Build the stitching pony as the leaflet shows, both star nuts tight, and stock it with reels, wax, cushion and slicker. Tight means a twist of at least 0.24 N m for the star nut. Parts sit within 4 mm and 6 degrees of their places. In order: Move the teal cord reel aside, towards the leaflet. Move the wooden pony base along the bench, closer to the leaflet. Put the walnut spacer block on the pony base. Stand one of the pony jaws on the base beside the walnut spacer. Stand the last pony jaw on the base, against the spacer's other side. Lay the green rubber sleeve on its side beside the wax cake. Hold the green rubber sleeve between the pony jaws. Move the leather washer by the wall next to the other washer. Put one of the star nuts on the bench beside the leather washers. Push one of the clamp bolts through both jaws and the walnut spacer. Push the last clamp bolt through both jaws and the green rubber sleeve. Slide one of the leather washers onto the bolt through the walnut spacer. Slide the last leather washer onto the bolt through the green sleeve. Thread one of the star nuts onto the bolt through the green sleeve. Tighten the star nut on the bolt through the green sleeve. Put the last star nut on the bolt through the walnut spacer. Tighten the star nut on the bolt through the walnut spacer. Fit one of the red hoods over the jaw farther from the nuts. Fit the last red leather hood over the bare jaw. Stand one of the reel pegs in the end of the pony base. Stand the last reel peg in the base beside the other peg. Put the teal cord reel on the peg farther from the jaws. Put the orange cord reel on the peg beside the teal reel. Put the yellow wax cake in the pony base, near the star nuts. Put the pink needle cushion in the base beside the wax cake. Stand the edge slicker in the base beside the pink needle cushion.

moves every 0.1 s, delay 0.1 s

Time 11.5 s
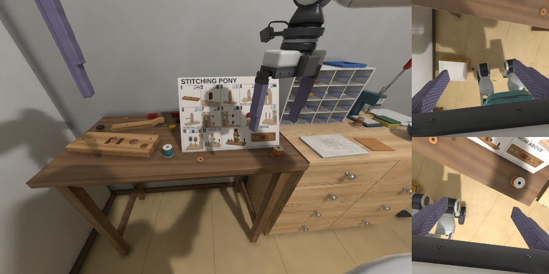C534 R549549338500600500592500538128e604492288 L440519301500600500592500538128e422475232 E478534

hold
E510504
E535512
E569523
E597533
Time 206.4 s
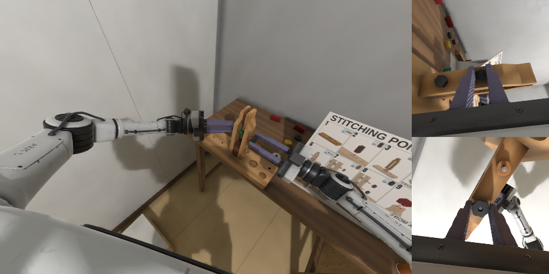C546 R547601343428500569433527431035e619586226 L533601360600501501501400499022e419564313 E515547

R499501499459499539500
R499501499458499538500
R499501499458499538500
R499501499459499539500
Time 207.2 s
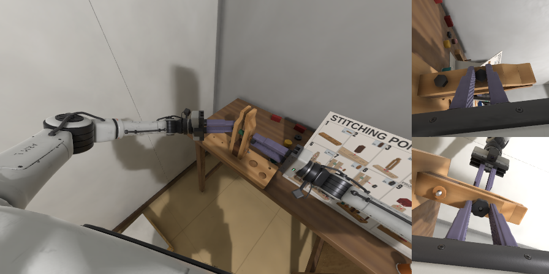C546 R547601343428500569494400493035e625575232 L533601360600500501500400500022e419564313 E515547

R499500499459500539500
R498500499458499538500
R499500500458498538500e505482511
R499500499459498538500
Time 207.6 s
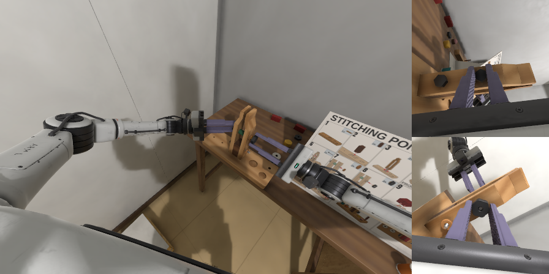C546 R547601343428499569549429550035e626571234 L533601360600500501500400500022e419564313 E515547

R499499499459499538500
R499499499458499539500
R499499499459498539500e501483513
R499499500459498539500
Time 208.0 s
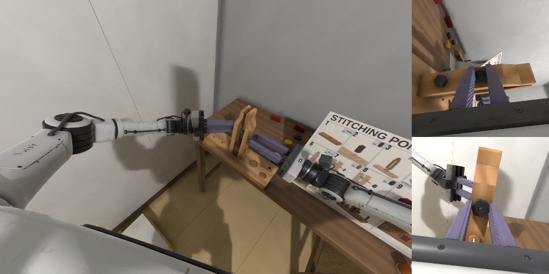C546 R547601343428500570570508571034e628565238 L533601360600500502500400500022e419564313 E515547

R499499500459499539500
R499499499459499539500
R499499500459499540500
R500499500459499540500
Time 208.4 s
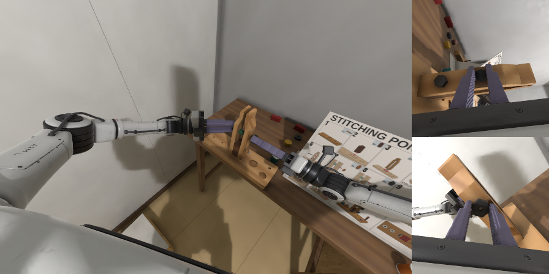C546 R547601343428501569540582541034e628559242 L533601360600500502500400500022e419564313 E515547

R500500500459500539500e499488509
R500500500459500539500
R500500500462500536500
R500500500476500522500
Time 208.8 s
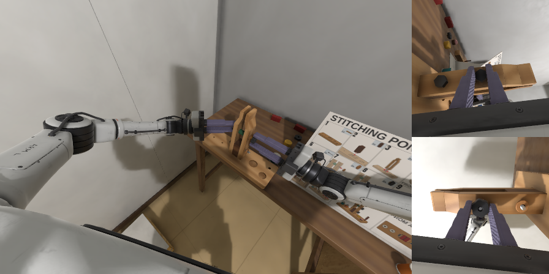C546 R547601343428500569483597482034e627555246 L533601360600501502501400500022e419564313 E515547

R500500500492500508500
hold
hold
R500500500499499499510
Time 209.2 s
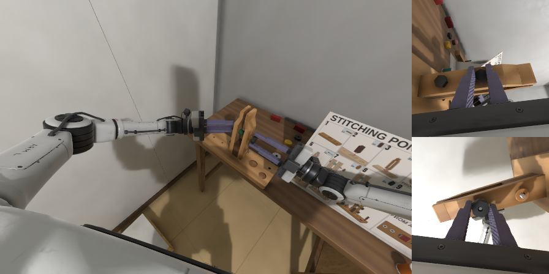C546 R547601343428499569470590470034e627554247 L533601360600501502501400499022e419564313 E515547

R500500500499499499509
R500501500500500500500
hold
hold
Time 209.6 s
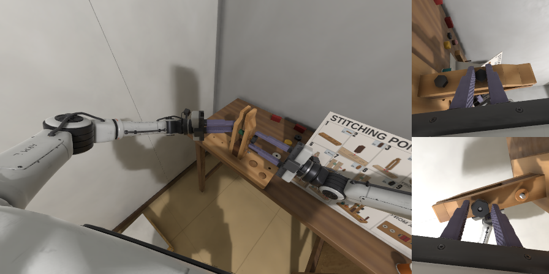C546 R547601343428500569470590469044e627554247 L533601360600501502501400499022e419564313 E515547

hold
R499500499503500497500
R499500499517500483500
R500500500533500468500e501504496
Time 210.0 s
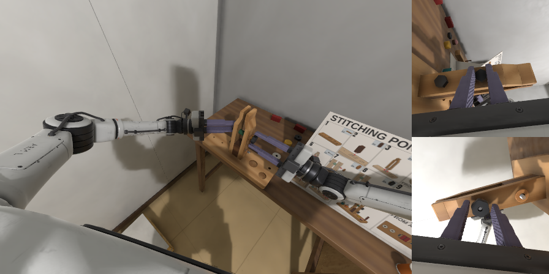C546 R547601343428500569475593474043e627554247 L533601360600501501501400499022e419564313 E515547

R500500500540500462500
R500500500541500461500
R501500500541500461500
R501500500541500461500
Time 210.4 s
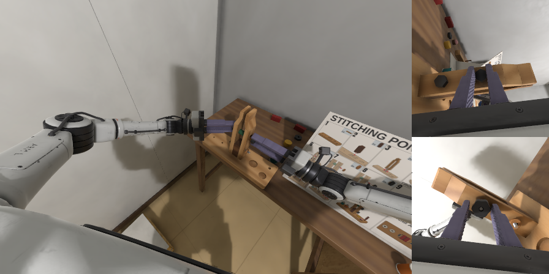C546 R547601343427500569531589533043e628558244 L533601360600501501501400499022e419564313 E515547

R500501500541500461500
R499500500541500461500e500508494
R500500500541500461500
R500500500541500461500
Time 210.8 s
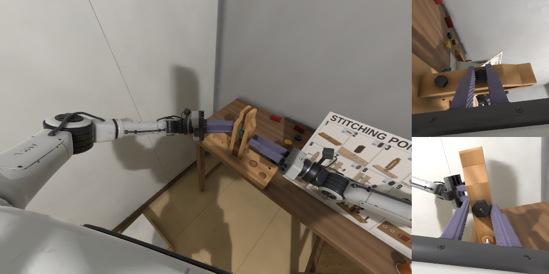C546 R547601343427500569567523571043e628562241 L533601360600501501501400499022e419564313 E515547

R500500500541500461500
R500500500541500461500
R500500500542500461500
R500500500542500461500e498511493
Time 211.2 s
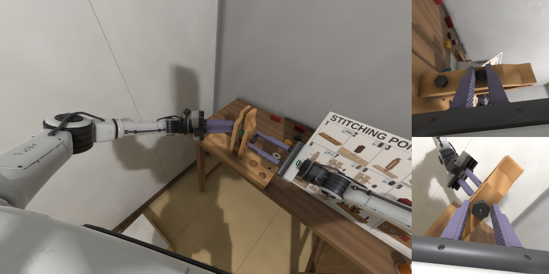C546 R547601343427500568555440558043e627567237 L533601360600501501501400499022e419564313 E515547

R500500500541500461500
R500500500541500461500
R500500499541500462500
R500500500541500462500
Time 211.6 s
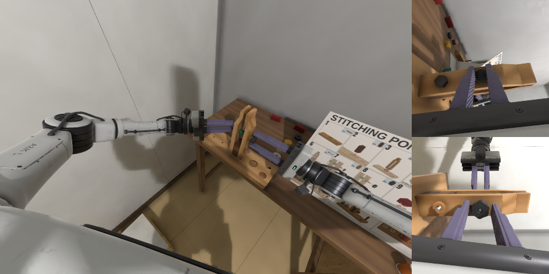C546 R547601343427500569503400504043e626572234 L533601360600501501501400499022e419564313 E515547

R500500500541500461500
R500500500541500461500e495511494
R500500500541500462500
R500500500541500462500
